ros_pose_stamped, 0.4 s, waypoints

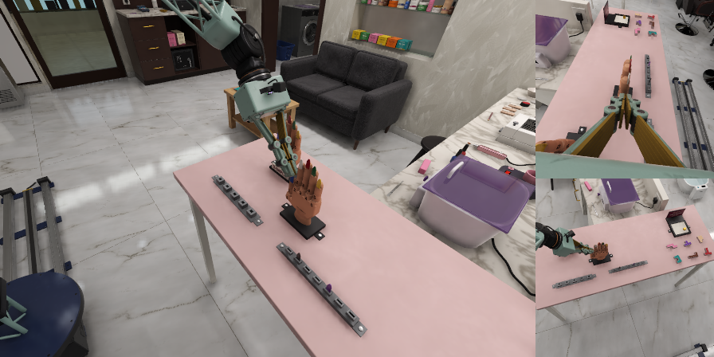R 959 -524 978, 0 -65 -76, -100 0 0, 1. Camera 571 -895 1395, 49 58 -65, 79 -62 3
pose: {position: {x: 0.9586, y: -0.5236, z: 0.9776}, orientation: {x: 0.665, y: -0.663, z: 0.244, w: 0.242}}
gripper: {position: 0.0009}

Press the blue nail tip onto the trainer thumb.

pose: {position: {x: 0.9586, y: -0.5235, z: 0.9653}, orientation: {x: 0.666, y: -0.663, z: 0.243, w: 0.241}}
gripper: {position: 0.0000}
